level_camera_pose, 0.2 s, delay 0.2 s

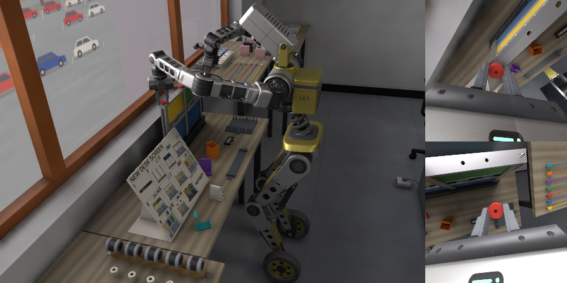R -52 686 1932, -14 91 38, 28 -33 90, 29. L -261 717 1645, 0 100 1, 98 0 18, 29. Base. Camera 1055, -2 50 87, 100 4 0
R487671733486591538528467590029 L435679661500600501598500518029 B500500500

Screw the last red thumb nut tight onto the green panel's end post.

R478670755479596520534488593020 L435680661500600501598500518020
